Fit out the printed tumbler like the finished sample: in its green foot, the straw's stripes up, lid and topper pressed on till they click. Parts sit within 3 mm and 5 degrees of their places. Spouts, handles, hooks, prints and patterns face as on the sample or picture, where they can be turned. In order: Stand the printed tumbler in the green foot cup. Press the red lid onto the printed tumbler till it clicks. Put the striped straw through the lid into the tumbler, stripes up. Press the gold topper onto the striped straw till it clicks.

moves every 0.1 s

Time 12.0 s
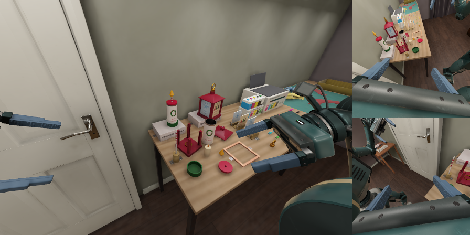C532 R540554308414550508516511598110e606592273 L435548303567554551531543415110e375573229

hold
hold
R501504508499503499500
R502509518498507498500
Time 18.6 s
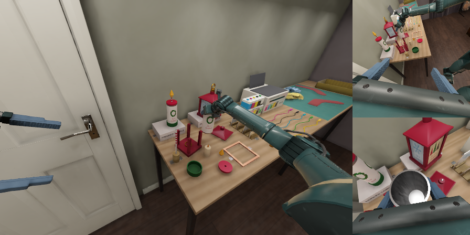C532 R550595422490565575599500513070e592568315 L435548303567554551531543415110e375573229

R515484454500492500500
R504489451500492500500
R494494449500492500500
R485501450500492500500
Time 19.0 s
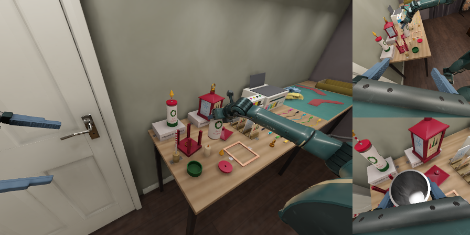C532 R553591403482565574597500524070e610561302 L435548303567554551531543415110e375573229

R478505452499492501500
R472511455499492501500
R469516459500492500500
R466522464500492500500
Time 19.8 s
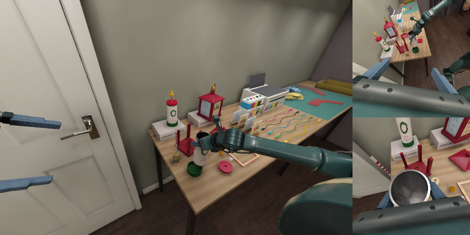C532 R527606369466566567589500545070e612566297 L435548303567554551531543415110e375573229

R485512490500497500500
R492506495
hold
R499500499
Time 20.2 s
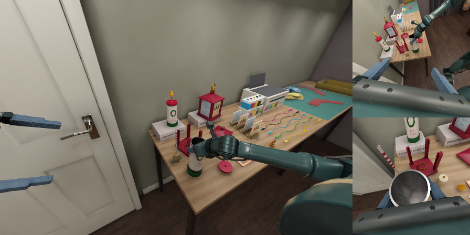C532 R522609366464566566588500548070e610569298 L435548303567554551531543415110e375573229

hold
hold
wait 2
R499502499
R497505498
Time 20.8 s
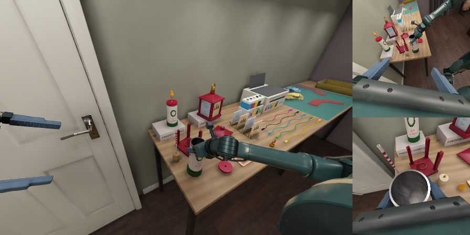C532 R522610366464566566588500548070e610570298 L435548303567554551531543415110e375573229

R498506499
R500505501
R501506502
R500507501
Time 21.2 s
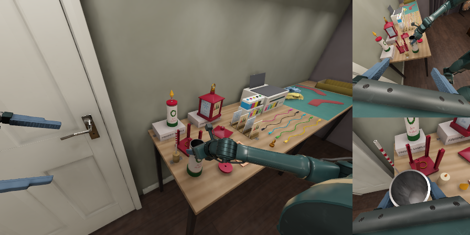C532 R522612366464566566588500548070e609571297 L435548303567554551531543415110e375573229

R500508500
R500510499
R500509499
hold
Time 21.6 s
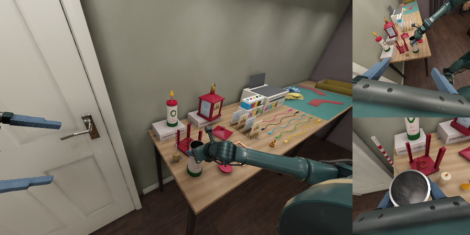C532 R521615366464565567588500548070e609572297 L435548303567554551531543415110e375573230

hold
hold
R500508499
R500513499
R500515499
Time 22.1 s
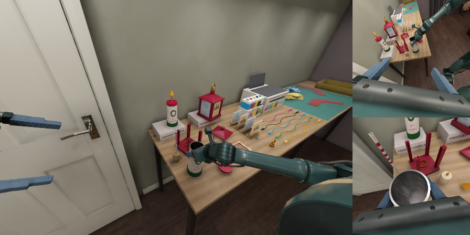C532 R521617366464565567588500548070e609573297 L435548303567554551531543415110e375573230

R500514499
R500510499
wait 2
R501504499
R500502499499500500520
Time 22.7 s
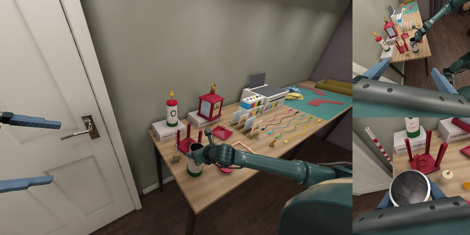C532 R521618366464565567588500548070e608574296 L435548303567554551531543415110e375573230

hold
R500501500
hold
R500498500
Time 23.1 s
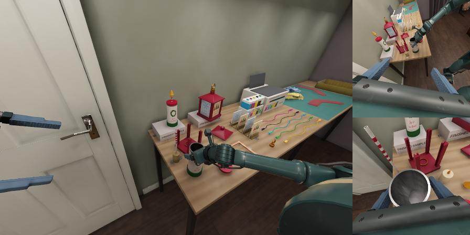C532 R521619366464565566588500548090e608574296 L435548303567554551531543415110e375573229

R500492500
R500482500
R501469500499502499500
R503461500497504499516
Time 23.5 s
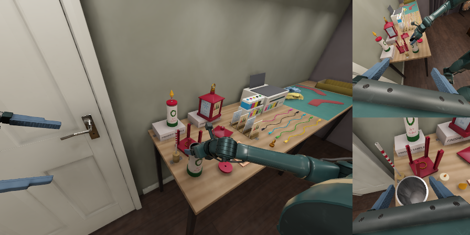C532 R522609366465566566589500546090e609571298 L435548303567554551531543415110e375573229

R515460499495507499500e507477506
R529465498493510498500e514470500
R541476497492511498500
R548489496492510499500
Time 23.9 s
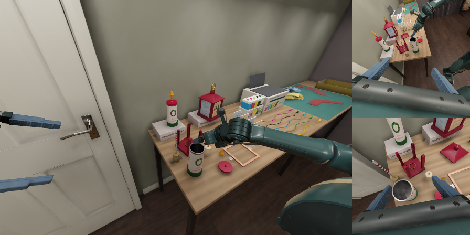C532 R535596365476574563594502533106e614560297 L435548303567554551531543415110e375573230

R550505496493510498500
R548519496493510498500
R542531496493510498500
R536539496493511498500
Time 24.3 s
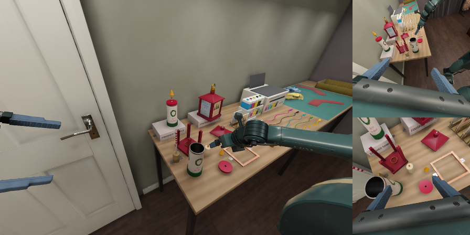C532 R555606363487581558598503518106e622546289 L435548303567554551531543415110e375573230

R527545497493511498500
R519548497493510498500
R513548497493509498500
R511544497494508498500
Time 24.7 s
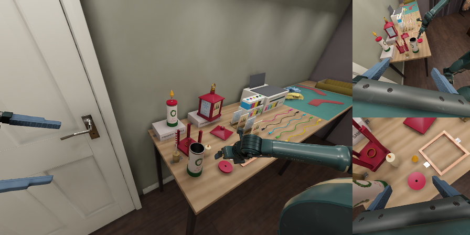C532 R563626362497587550600501503106e620553290 L435548303567554551531543415110e375573229

R507532498496506498500
R504520498498504499500
R502509499499502500500
R501504500
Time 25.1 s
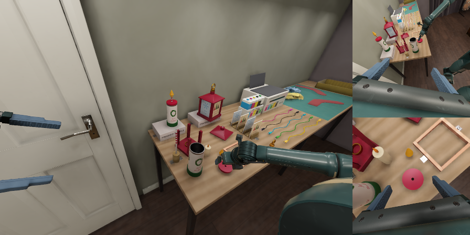C532 R565634361501588547600500498106e618559291 L435548303567554551531543415110e375573230

hold
hold
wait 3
R501506503500500500487
R502514507
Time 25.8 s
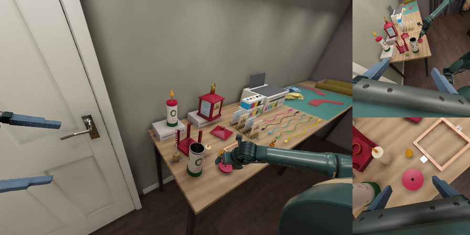C532 R565635362501588547600500498102e618559291 L435548303567554551531543415110e375573230

R502521509
R502524509
R501522507
R500516505500500500473
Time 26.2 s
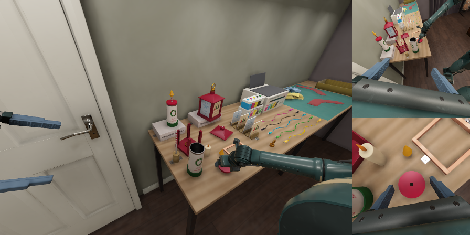C532 R565644366501588547600500498093e615566292 L435548303567554551531543415110e375573229

R500509503
R500504501
hold
hold
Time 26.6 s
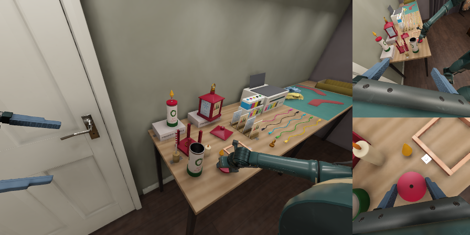C532 R565646367501588547600500498071e614568292 L435548303567554551531543415110e375573230

hold
R500491500
R500480500
R500465501500498500500
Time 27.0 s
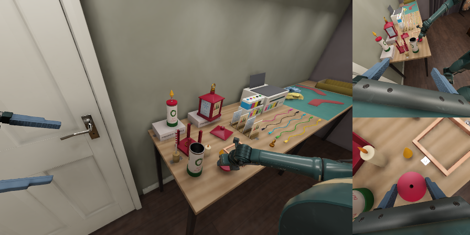C532 R565642366501588547600500498071e615566292 L435548303567554551531543415110e375573229

R499454501500496500500
R498447501500494500500
R496446499500493500500
R489447496500492500500
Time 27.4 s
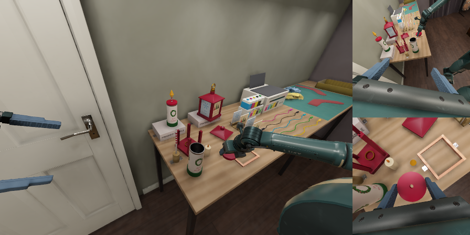C532 R564618366496588547600500507071e619553291 L435548303567554551531543415110e375573229

R480450493500492500500
R471456489500492500500
R463463485500492500500
R457472482500492500500e487515517
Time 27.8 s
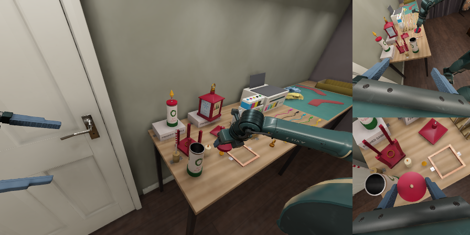C532 R551600360491588546598500520071e619551292 L435548303567554551531543415110e375573230

R453481480499492500500e482521522
R452492480499493501500e477525524
R455500481500493501500
R466503486500495500500
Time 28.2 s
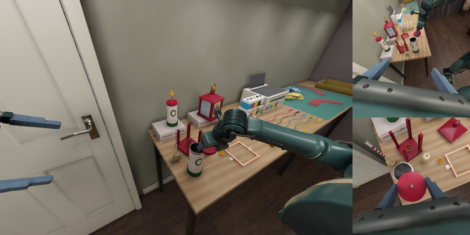C532 R531597352486588545595500530071e610561302 L435548303567554551531543415110e375573229

R479503491500497500500
R489502495
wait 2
R500500500
hold
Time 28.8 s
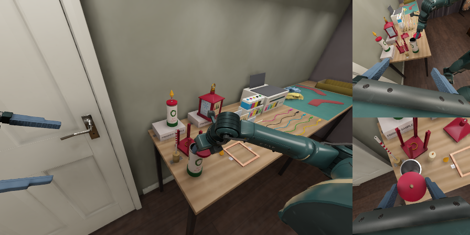C532 R527598350485588544595500532071e606565305 L435548303567554551531543415110e375573229

hold
hold
R498502506
R496505514
R494508521
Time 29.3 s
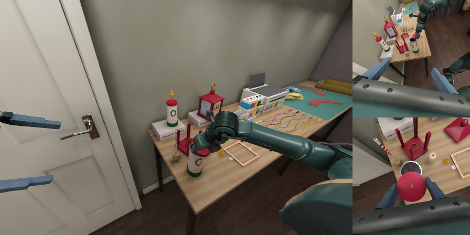C532 R526599353485588544595500532071e604566306 L435548303567554551531543415110e375573230

R494509525
R494507522
R496505516
R498505508
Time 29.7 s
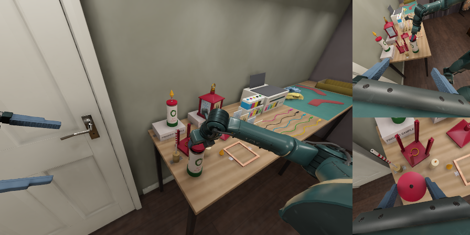C532 R524602362485588544595500532071e600569309 L435548303567554551531543415110e375573229

R499505502
R500506499
R500505500
R500503501
